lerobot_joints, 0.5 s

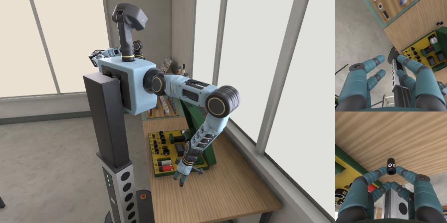R joints -12 96 -73 124 45 -16 -155, 70 -331 73, -13 28 -95, -90 -44 0, 14, tips 18 -15 131, 19 16 131, -19 6 128, -19 -6 128. L joints 84 85 -64 133 104 -105 160, 331 299 437, 0 0 -100, 34 -94 0, 24, tips 19 20 131, 19 -20 131, -19 -20 131, -19 20 131. Torso joints 855. Base. Camera -451 -783 812, 63 64 -45, 71 -70 -1
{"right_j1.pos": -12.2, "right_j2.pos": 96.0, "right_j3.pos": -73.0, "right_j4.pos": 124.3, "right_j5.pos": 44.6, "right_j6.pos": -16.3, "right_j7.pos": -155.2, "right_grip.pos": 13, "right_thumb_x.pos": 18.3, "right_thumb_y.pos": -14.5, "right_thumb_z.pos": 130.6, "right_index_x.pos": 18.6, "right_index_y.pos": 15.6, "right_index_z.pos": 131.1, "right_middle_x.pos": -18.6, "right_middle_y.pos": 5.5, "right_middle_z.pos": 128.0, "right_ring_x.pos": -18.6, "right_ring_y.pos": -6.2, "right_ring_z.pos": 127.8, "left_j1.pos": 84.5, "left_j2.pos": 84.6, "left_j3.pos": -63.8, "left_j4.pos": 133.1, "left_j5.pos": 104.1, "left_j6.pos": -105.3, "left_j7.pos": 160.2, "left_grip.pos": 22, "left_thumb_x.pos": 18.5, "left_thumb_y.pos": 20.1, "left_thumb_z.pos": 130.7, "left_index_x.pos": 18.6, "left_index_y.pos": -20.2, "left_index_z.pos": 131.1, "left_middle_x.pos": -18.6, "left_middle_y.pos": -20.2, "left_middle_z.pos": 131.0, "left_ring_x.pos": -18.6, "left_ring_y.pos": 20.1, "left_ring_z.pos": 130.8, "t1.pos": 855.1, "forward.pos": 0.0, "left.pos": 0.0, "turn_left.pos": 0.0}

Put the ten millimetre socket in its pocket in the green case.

{"right_j1.pos": -4.4, "right_j2.pos": 89.9, "right_j3.pos": -71.1, "right_j4.pos": 138.5, "right_j5.pos": 33.1, "right_j6.pos": -35.6, "right_j7.pos": -133.1, "right_grip.pos": 0, "right_thumb_x.pos": 18.4, "right_thumb_y.pos": -2.3, "right_thumb_z.pos": 125.7, "right_index_x.pos": 18.6, "right_index_y.pos": -3.7, "right_index_z.pos": 122.7, "right_middle_x.pos": -18.6, "right_middle_y.pos": -2.5, "right_middle_z.pos": 124.0, "right_ring_x.pos": -18.6, "right_ring_y.pos": 1.9, "right_ring_z.pos": 123.8, "left_j1.pos": 84.5, "left_j2.pos": 84.6, "left_j3.pos": -63.8, "left_j4.pos": 133.1, "left_j5.pos": 104.1, "left_j6.pos": -105.3, "left_j7.pos": 160.2, "left_grip.pos": 22, "left_thumb_x.pos": 18.5, "left_thumb_y.pos": 20.1, "left_thumb_z.pos": 130.8, "left_index_x.pos": 18.6, "left_index_y.pos": -20.7, "left_index_z.pos": 130.8, "left_middle_x.pos": -18.6, "left_middle_y.pos": -20.6, "left_middle_z.pos": 130.8, "left_ring_x.pos": -18.6, "left_ring_y.pos": 20.9, "left_ring_z.pos": 130.3, "t1.pos": 855.1, "forward.pos": 0.0, "left.pos": 0.0, "turn_left.pos": 0.0}
